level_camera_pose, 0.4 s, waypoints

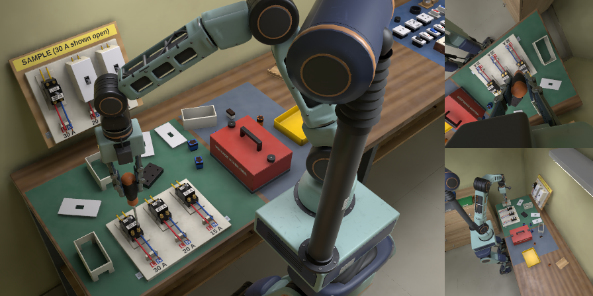R -218 896 753, 0 100 0, -94 1 -34, 32. Base. Camera 1920, 0 71 70, 100 -1 0
R446724438500600500406501466032 B500500500

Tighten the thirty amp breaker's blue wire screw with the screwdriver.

R445724438500600500421501439000
